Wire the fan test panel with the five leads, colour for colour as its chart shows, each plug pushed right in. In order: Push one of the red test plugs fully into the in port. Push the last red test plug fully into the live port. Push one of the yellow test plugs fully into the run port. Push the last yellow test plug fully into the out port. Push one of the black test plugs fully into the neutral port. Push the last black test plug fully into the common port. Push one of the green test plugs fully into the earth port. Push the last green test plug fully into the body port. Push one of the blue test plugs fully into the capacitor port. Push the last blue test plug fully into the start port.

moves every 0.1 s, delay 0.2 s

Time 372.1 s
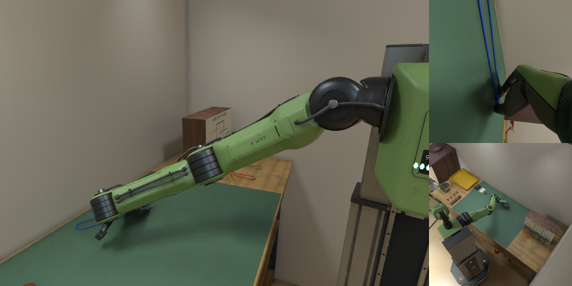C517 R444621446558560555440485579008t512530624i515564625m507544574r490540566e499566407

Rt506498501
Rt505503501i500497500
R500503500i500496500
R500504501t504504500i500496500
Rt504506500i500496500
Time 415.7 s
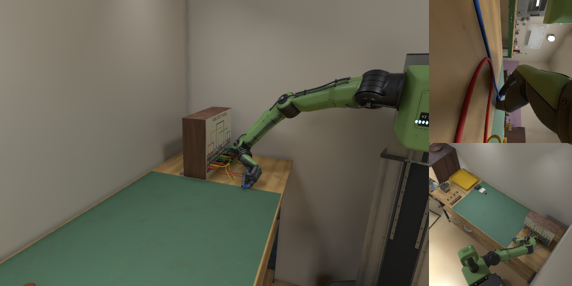C517 R538621492455555430578485439000t510537625i515559627m506543575r490540566e587544531

Rt505511496m500500497
Rt504511497m500500497r500500497
Rm500500497r500500497
hold
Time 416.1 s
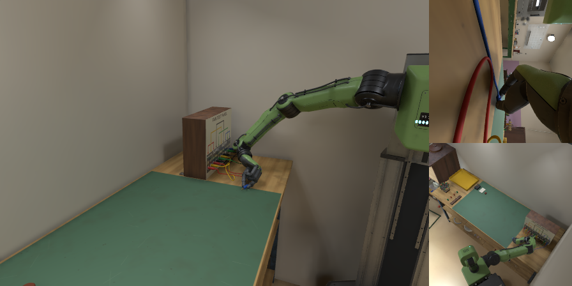C517 R538621492455555430578485439000t511538624i516559626m506543571r490540563e587544531

R499501500m500500497r500500497
R499497500e500495500
R499489500m500500497r500501497e500487500
R500480500t503509497i502488496m500500497e499479500
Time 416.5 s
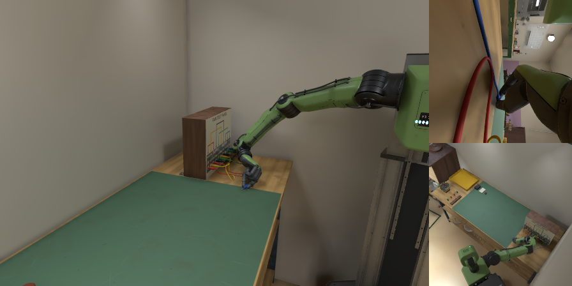C517 R538621492455556430578485439000t511538624i516559626m507544568r490540559e587544531

R501472499t502506498i501491498m500500497r500501499e498475499
R501470499t502505498i501493498m500501499r500501500e498474499
R501471499t502507498m500500501r500501501e498475499
R501474499r500500502e499476500
